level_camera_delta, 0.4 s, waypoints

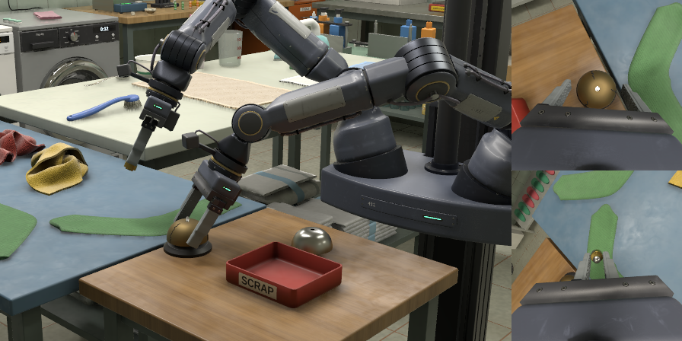R -225 450 1490, -41 87 -28, -14 24 96, 23. L -113 543 1363, -51 85 -16, -31 0 95, 96. Camera 581, 0 30 95, 100 -2 0

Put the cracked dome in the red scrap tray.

R500500500500500500490 L499500501500500500465
